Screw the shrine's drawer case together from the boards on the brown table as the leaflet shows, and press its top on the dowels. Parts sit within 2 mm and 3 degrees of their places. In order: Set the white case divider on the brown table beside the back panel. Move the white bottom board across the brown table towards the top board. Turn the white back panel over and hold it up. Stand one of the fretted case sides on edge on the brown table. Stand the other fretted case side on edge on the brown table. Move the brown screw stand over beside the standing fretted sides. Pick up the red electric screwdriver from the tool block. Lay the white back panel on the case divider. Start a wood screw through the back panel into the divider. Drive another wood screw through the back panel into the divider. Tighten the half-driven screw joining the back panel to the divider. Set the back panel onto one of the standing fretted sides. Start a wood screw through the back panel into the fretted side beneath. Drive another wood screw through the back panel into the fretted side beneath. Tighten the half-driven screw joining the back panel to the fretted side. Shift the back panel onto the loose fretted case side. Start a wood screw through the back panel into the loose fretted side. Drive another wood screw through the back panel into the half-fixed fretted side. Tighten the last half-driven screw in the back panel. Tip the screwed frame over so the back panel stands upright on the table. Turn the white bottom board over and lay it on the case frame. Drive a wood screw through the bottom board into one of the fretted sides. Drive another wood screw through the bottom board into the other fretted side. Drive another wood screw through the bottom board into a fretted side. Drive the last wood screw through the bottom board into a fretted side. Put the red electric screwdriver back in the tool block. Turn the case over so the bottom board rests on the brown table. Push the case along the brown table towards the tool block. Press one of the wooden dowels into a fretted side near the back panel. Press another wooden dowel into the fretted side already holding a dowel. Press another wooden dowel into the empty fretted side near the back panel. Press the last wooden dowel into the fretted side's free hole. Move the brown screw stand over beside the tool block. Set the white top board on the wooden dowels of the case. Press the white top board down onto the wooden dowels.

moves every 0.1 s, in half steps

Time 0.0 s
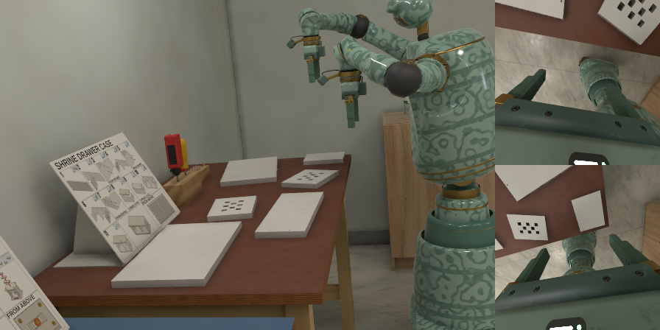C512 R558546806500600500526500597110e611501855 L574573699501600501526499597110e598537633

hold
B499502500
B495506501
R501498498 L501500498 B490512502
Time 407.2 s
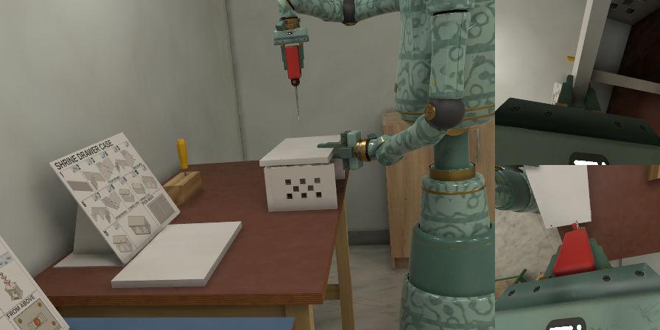C512 R536529748500600500402500520042e593487791 L546591697414502552502600499017e616557608

hold
hold
L501492496503496505500
L503492490502492504500
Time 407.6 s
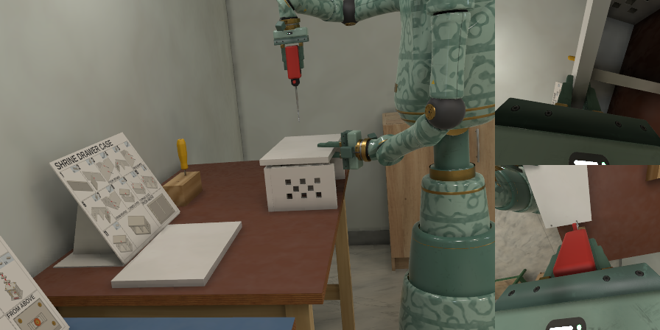C512 R536529748500600500402500520042e593487791 L546591696414501551501600500017e616556608

L506494487502492504500
L508494488505494504500
L504494493505496504500
hold
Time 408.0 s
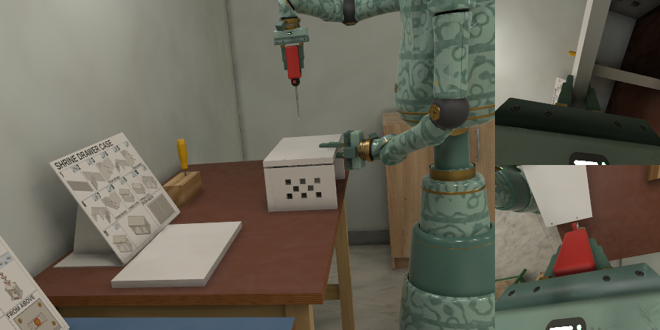C512 R536529748500600500402500520042e593487791 L547591694411501546501600500017e619557608

L500492500502500504500
L501494498
hold
L503488497
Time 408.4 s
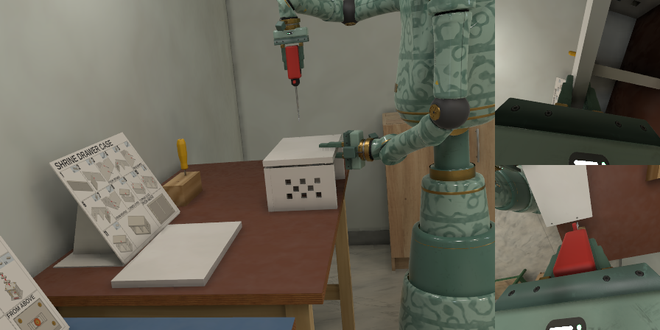C512 R536529748500600500402500520042e593487791 L547591694412501547501600500017e619557608

L501480496
L497476485
L495476472
L494480458
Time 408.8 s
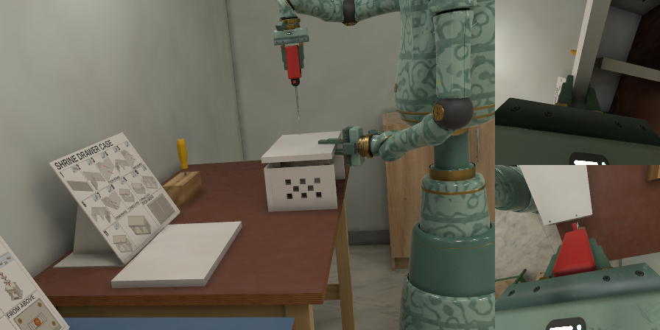C512 R536529748500600500402500520042e593487791 L546587690412501547501600500017e620557604

L492486451503498505500
L488490446
L488490446
L490490447
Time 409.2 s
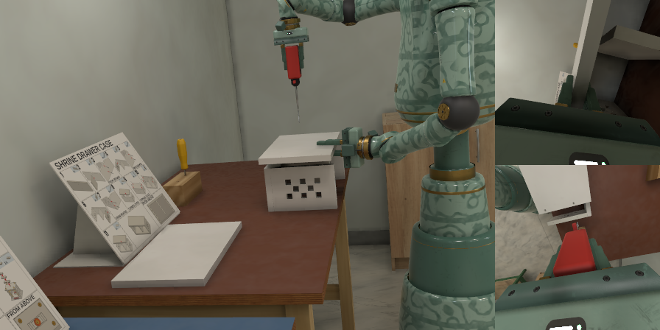C512 R536529748500600500402500520042e593487791 L544586679411500546501600500017e620555595

L490490447502498504500
L488490446
L488490446
L489490448503498505500
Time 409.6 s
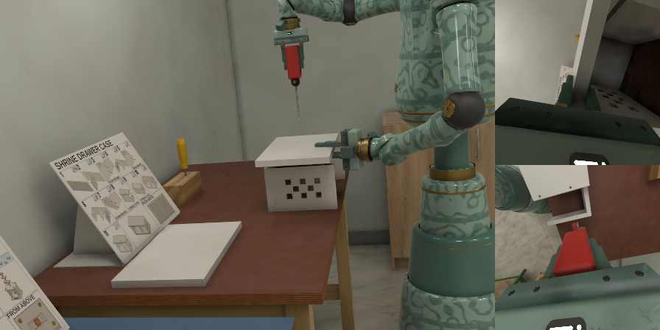C512 R536529748500600500402500520042e593487791 L541585667411501546501600500017e619553585

L489490448
L488490446
L488492446
L489492448
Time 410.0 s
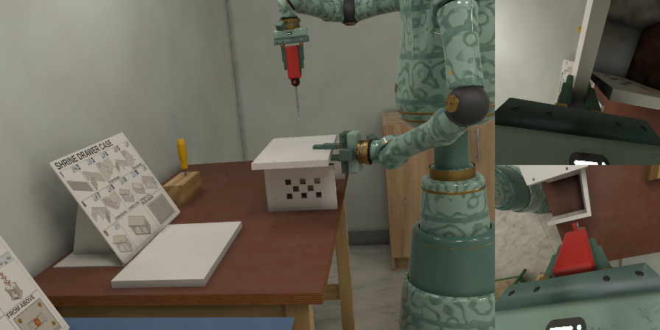C512 R536529748500600500402500520042e593487791 L539585656411500545500600500017e619550577

L489490448502498504500
L490490447
L490490447
L490492450
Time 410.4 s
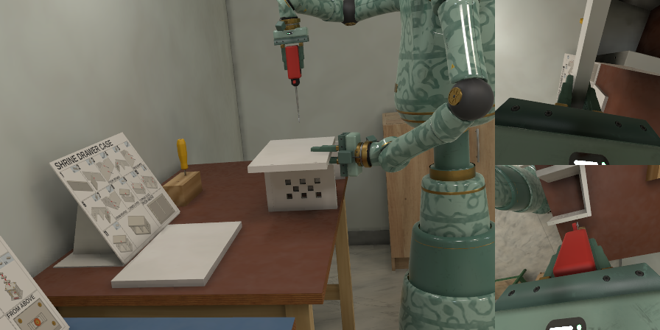C512 R536529748500600500402500520042e593487791 L536584645410500544500600500017e618546569

L490490453502498504500
L493492465
L495492478
L498494490
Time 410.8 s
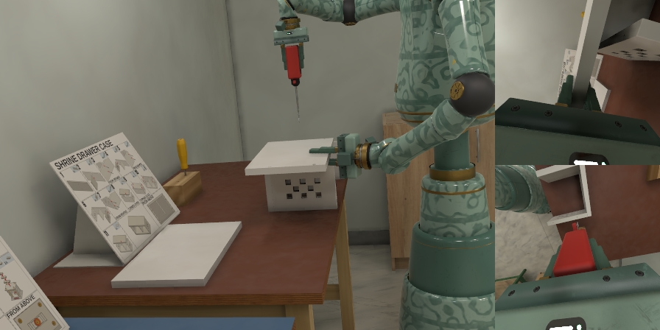C512 R536529748500600500402500520042e593487791 L535583638410500544500600500017e617543564

hold
hold
hold
L504494511
L508494528
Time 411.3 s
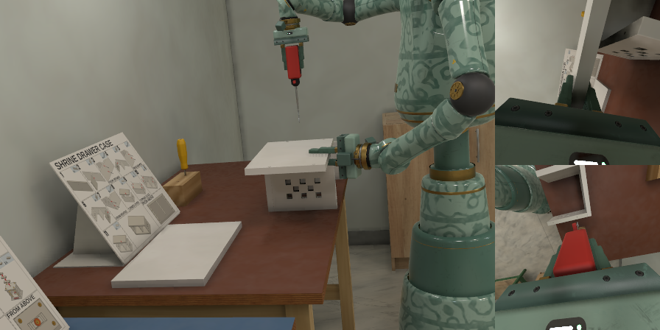C512 R536529748500600500402500520042e593487791 L534583638410500544500600499017e617543564

L514494551505500504500
L519494571
L521494583
L523494588
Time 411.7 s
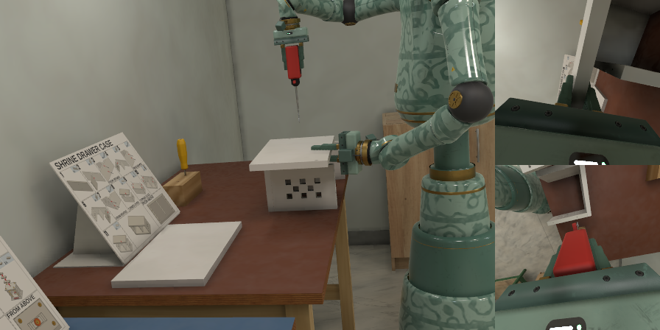C512 R536529748500600500402500520042e593487791 L538584652410500543500600500017e619548574

L523494588
L521494586
L523494588
L524496589
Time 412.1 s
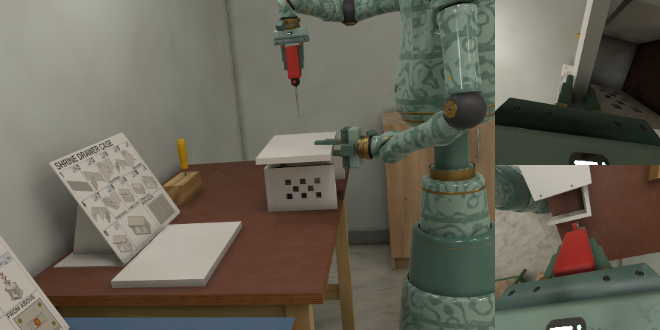C512 R536529748500600500402500520042e593487791 L542584671410500543500600500017e621554588

L523496588
L521496586
L519500574
L516504558
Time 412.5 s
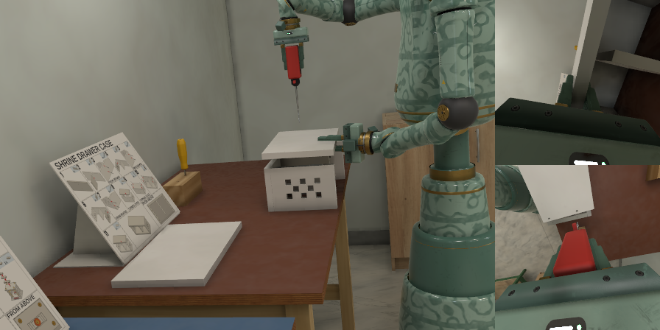C512 R536529748500600500402500520042e593487791 L546585689410500544500600500017e622557604

L510506535
L505506515
L502502501
hold
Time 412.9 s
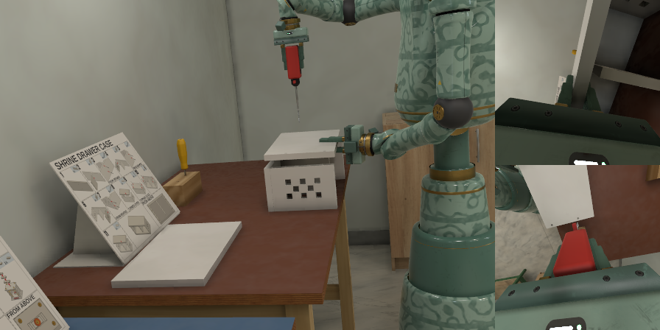C512 R536529748500600500402500520042e593487791 L547587694410500544500600500017e621557609

hold
L501502498
L498510499503504503500
L498514499
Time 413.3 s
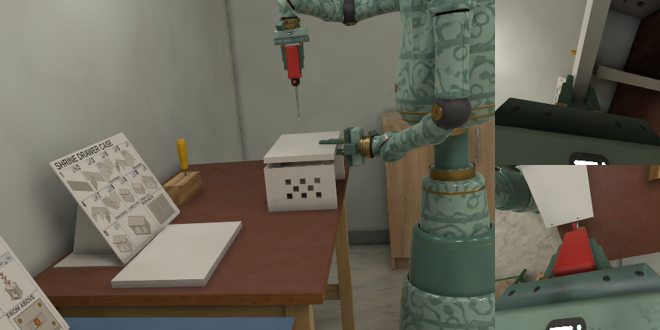C512 R536529748500600500402500520042e593487791 L547589694411500546501600501017e620557609

L500512497502504501500
L501504498
hold
hold
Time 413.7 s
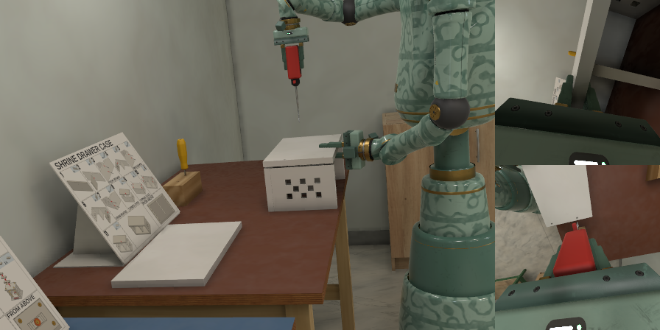C512 R536529748500600500402500520042e593487791 L547591694411501547502600500017e619557608

L500496500
L503500500
L503500500
L501500498
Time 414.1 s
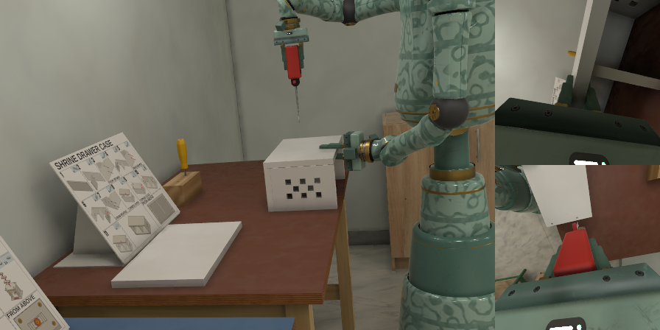C512 R536529748500600500402500520042e593487791 L547592694411501547501600500017e619557609

hold
L501496498
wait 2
L501498498503500503500
L501502498502500501500
L501504498500500500500
L501506498500500497500
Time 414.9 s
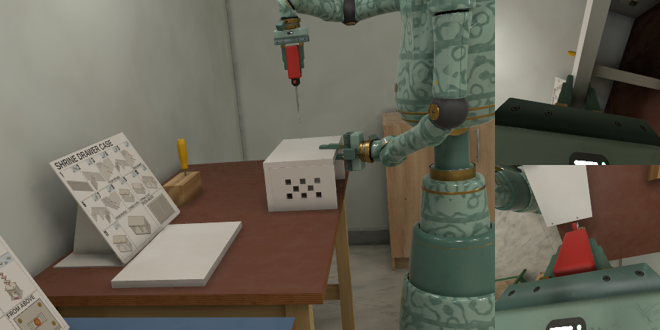C512 R536529748500600500402500520042e593487791 L547592694411501547501600500017e618557609

L501506498498500496500
hold
hold
L501508498
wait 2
R500512497
R498526496
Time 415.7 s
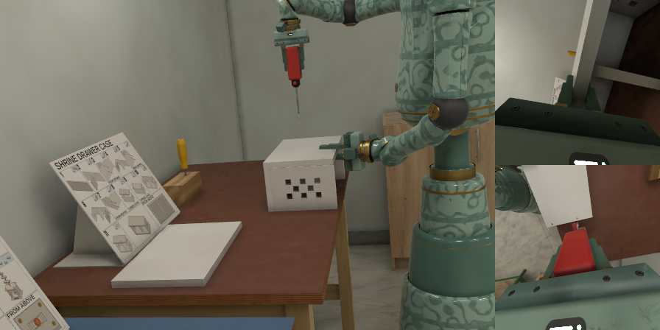C512 R536531747500600500402500520042e593488791 L547592694412502547502600500017e618557609

R497542495 L501506498
R497546495
R501540496
R501524498
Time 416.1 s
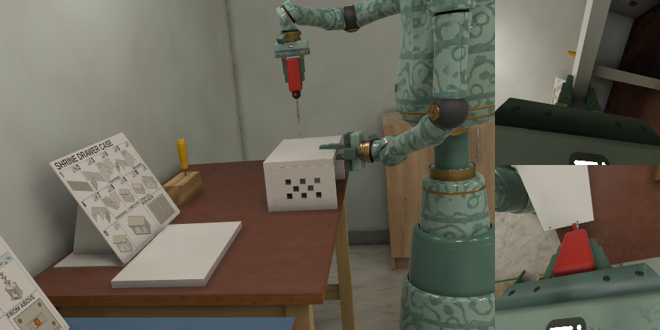C512 R536539746500600500402500520042e593493790 L547592694412501547501600500017e618557609

hold
R500500500
hold
hold
hold
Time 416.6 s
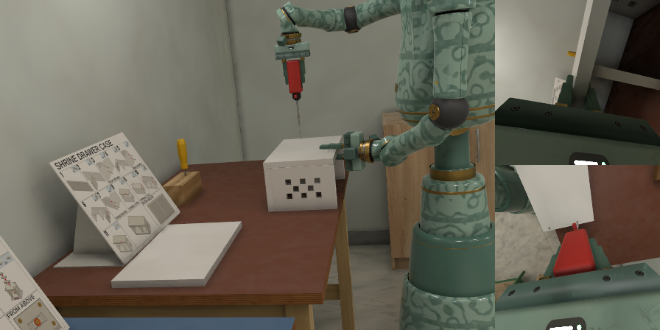C512 R536541746500600500402500520042e593494790 L547592694412502547502600500017e618557609

hold
R498498499
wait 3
R500498500
R503502500
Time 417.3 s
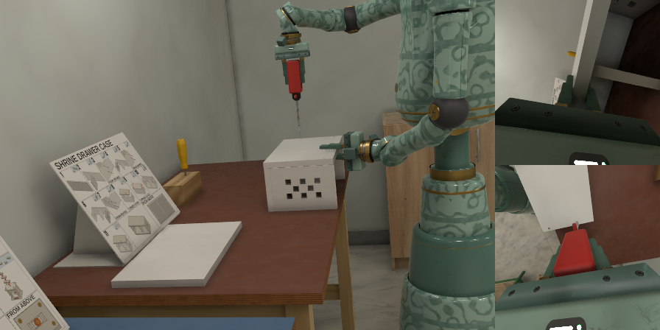C512 R536541746500600500402500520042e593494790 L547592694412502547502600500017e618557609

R506506500
R504508501
R500508500
R498508499
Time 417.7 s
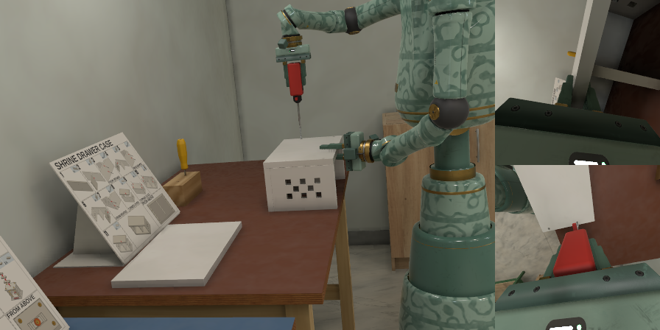C512 R536543746500600500402500520042e594495790 L547592694412501547501600500017e618557609

R500508497
R500508500
R500508500
R500508500
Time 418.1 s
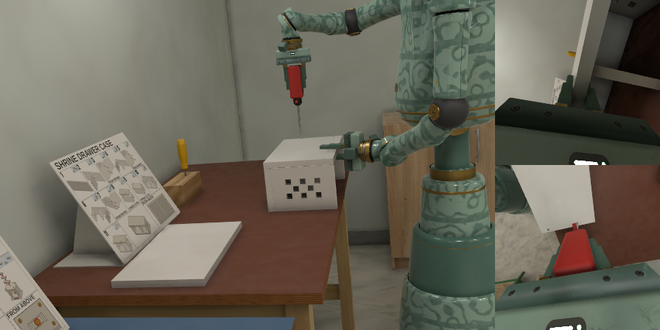C512 R536546746500600500402500520042e594497790 L547592694412501547502600500017e618557609

R501508498
R500508500
R500508500
R500498500
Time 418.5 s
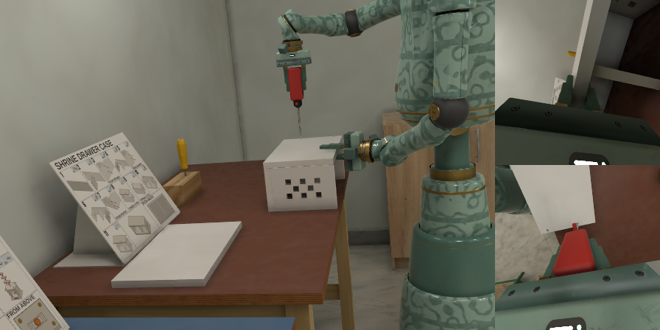C512 R536547746499600500402499520042e594498790 L547592694412502547502600500017e618557609

hold
hold
hold
hold
hold
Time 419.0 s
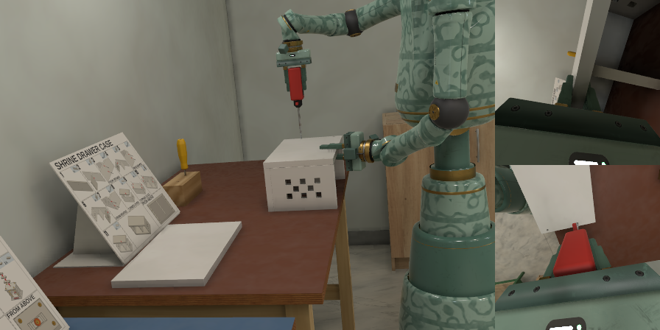C512 R536547746500600500402500520042e594497790 L547592694412501547501600500017e618557609

L498506499
R500502500
R502508501
R503514503
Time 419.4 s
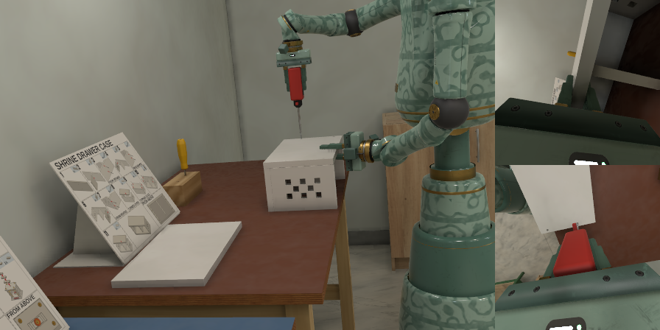C512 R536547746499600500402499520042e594498790 L547592694412502547502600500017e618557609

R503518503
R503522505
R503524505
R503526505
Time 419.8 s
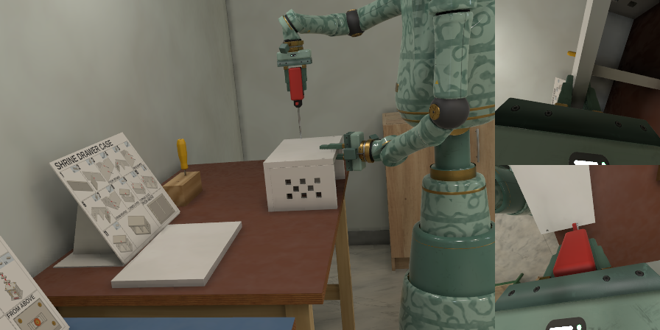C512 R536547747498600499402498520042e595498791 L547592694412502547502600500017e618557609

hold
R503528505
R505526504
hold
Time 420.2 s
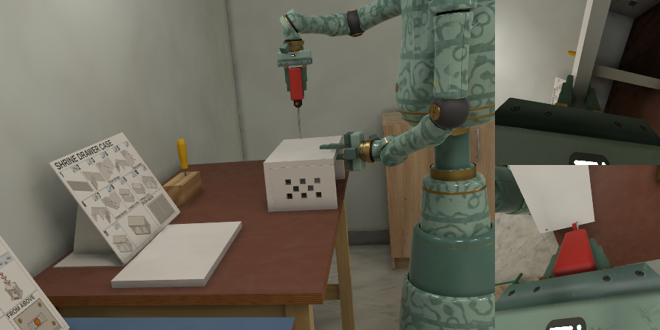C512 R537547747498600500402498520042e595498791 L547592694411502546502600500017e618557609

hold
hold
hold
R502526501
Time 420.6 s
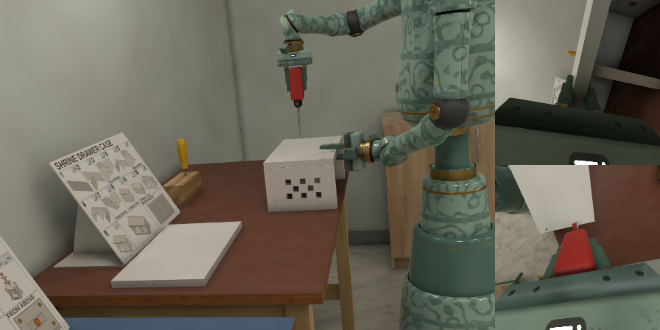C512 R537547747498600500402498520042e595498791 L547592694412501547501600500017e618557609

hold
hold
R503524500
R504522498
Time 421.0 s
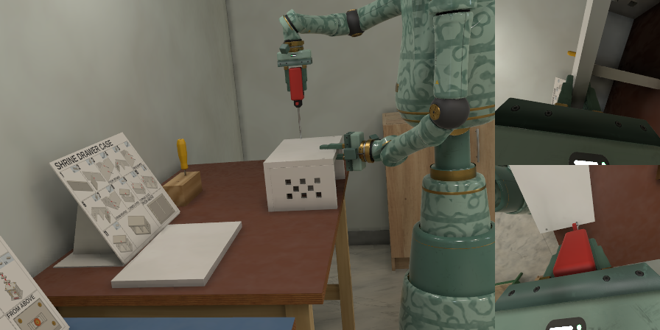C512 R537547747498600500402498520042e595498791 L547592694412501547501600500017e618557609

R505520497
hold
R504522498
R503524503
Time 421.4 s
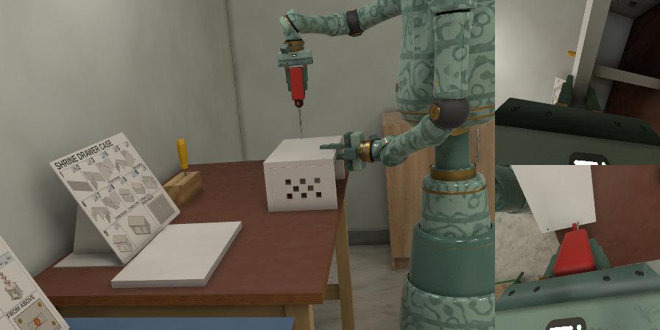C512 R537547746499600500402499520042e595498791 L547592694412502547502600500017e618557609

R503524505
R501524508
R502524507
R499524507 L497508500
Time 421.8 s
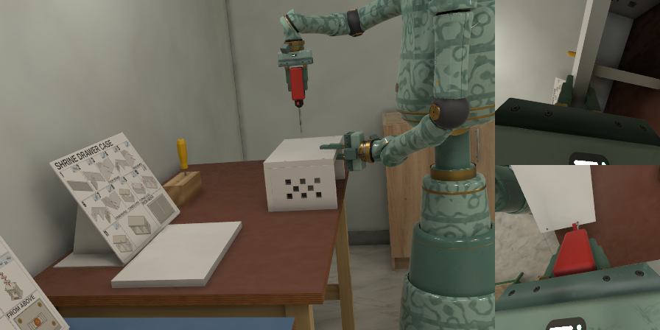C512 R537547747498600500402498520042e596498791 L548592694412502547502600500017e618557609

R499522504
R499522504
R502522504 L498506499
hold
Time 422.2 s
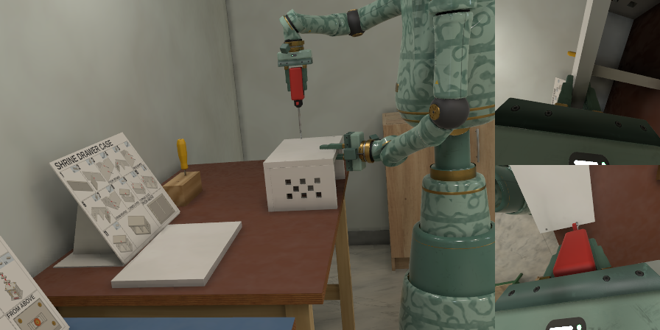C512 R537547748498600499402498520042e596498791 L547592694412502547502600500017e618557609

hold
hold
R500524503
R499524502
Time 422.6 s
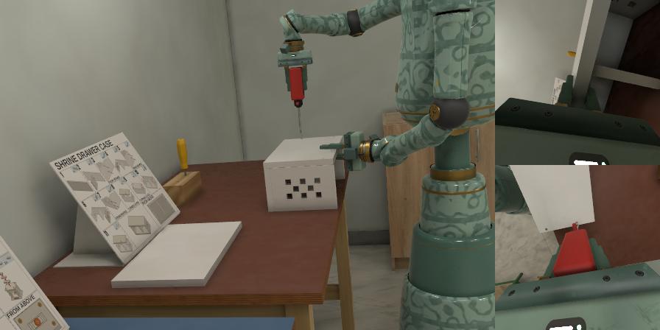C512 R537547747498600499402498520042e596498791 L548592694412501547501600500017e618557609

R497524503
hold
R500524503
R500524500
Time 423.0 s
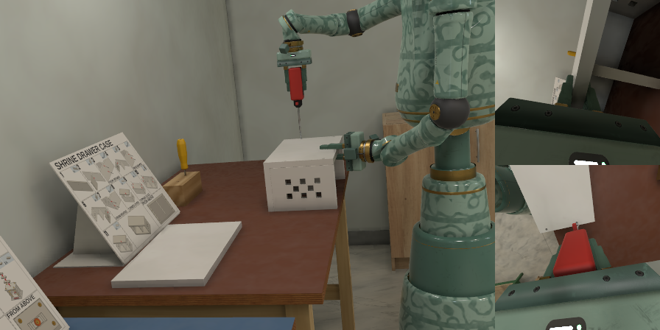C512 R536547747498600499402499520042e595498791 L547592694412502547502600500017e618557609

R500524497
R500524497
R503524497
R506524500
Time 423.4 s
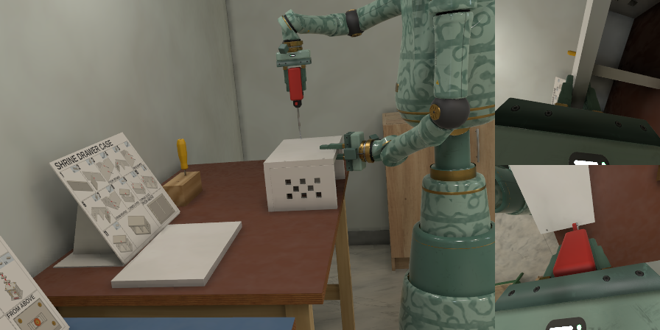C512 R536547746498600499402498520042e595498790 L547592694411502546502600500017e619557609

R506524500
hold
hold
R502522504
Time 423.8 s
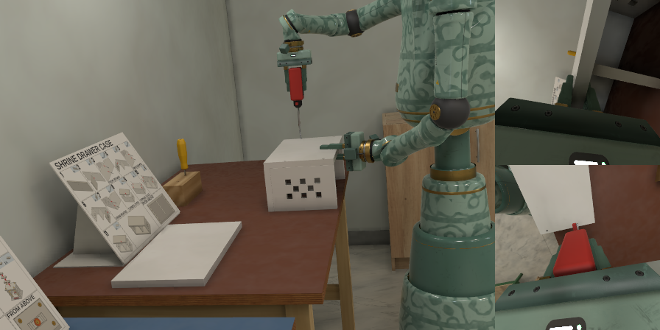C512 R536547746498600499402498520042e595498790 L547592694411502546502600500017e619557609

R500518506
R499516504501502496500
R499514504
R499514502
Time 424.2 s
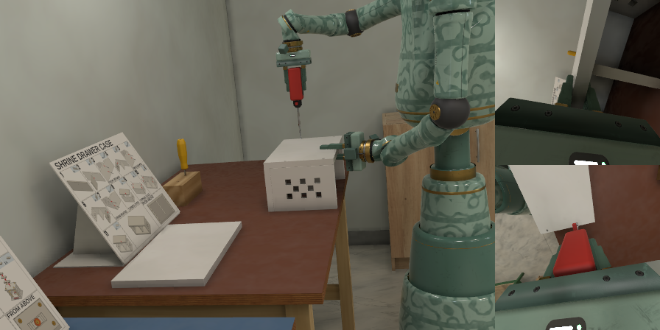C512 R536547746499600500402499520042e594498790 L547592694411502546502600500017e619557609

hold
hold
R502514501500500497500
R502510501
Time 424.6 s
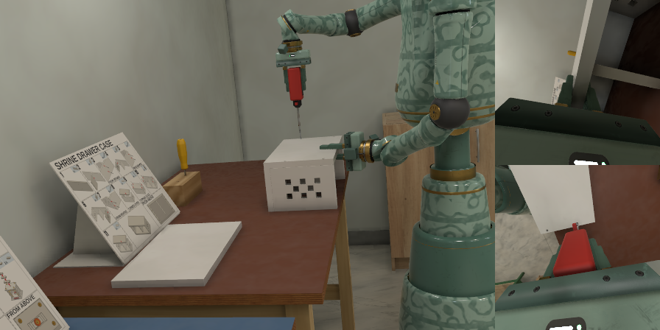C512 R536547746499600500402499520042e594498790 L547592694411502546502600500017e619557609

R500498500
hold
hold
R500498500
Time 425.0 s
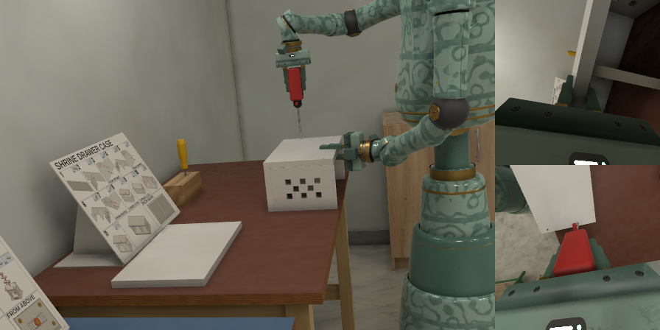C512 R536547746500600500402501520042e594497790 L547592694412502547502600500017e619557609

hold
hold
R500496500
R500494500
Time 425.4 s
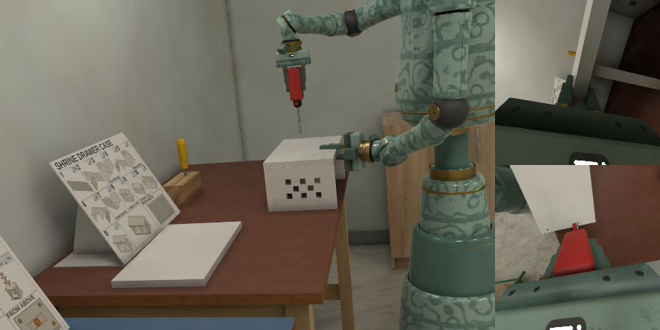C512 R536547746500600500402500520042e594497790 L547592694412502547502600500017e619557609

R500494500
R497494503
hold
hold
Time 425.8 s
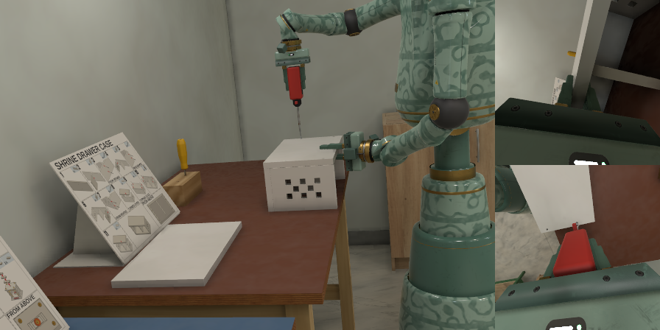C512 R536546747500600500402500520042e594497790 L547592694412501547501600500017e618557609

R500500500 L498504499
R500504500
R500508500
R500498500
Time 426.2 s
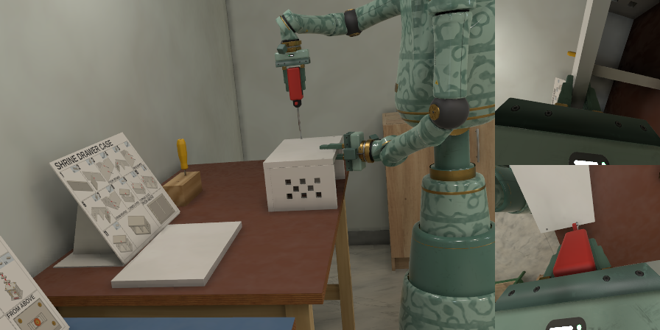C512 R536547747501600500402501520042e594497790 L547592694412502547502600500017e618557609

hold
hold
hold
hold
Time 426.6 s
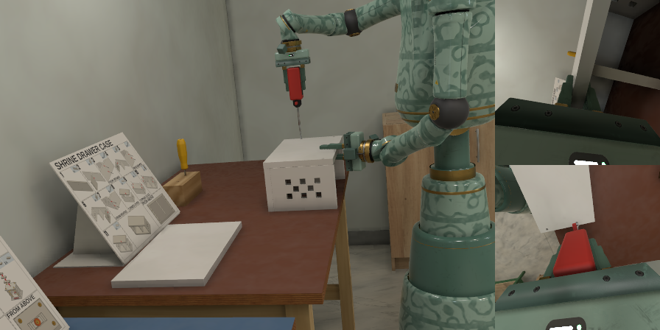C512 R536547747500600500402500520042e594497790 L547592694412502547502600500017e618557609

hold
hold
R500496500
R500492500
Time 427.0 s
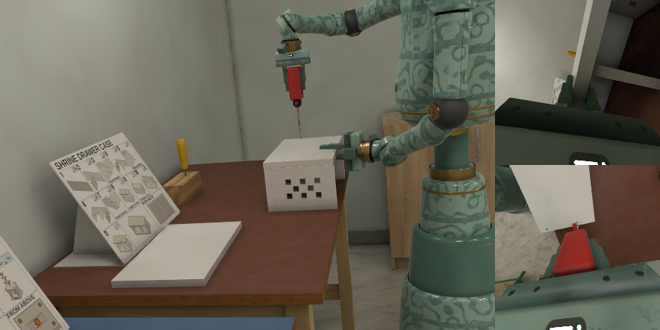C512 R536547747500600500402500520042e594497790 L547592694412502547502600500017e618557609

R500492497
R500496494
R500500494
hold
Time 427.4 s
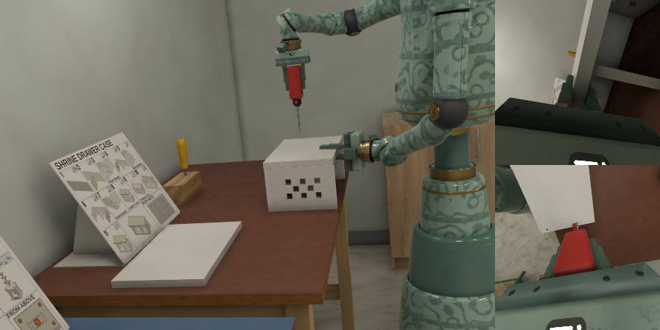C512 R536546746500600500402500520042e593497790 L547592694412502547502600500017e618557609

R501500498
R501504498
R500506500
R500508500
